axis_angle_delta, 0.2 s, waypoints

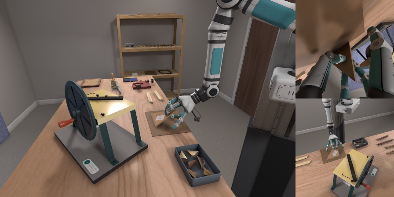R 148 -511 64, 53 -66 -53, 33 -41 85, 5, tips 0 -9 143, 89 -29 145, 7 8 144, -6 9 143, -89 -29 145. Camera 832 -150 498, -74 -53 -41, -58 82 -1

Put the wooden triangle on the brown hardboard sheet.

position: -0.2 0.4 -0.3; gripper: 0.5; thumb: 0.0 -0.1 0.0; index: 0.0 0.0 0.0; middle: 0.0 0.1 0.0; ring: 0.0 0.1 0.0; little: 0.0 0.0 0.0
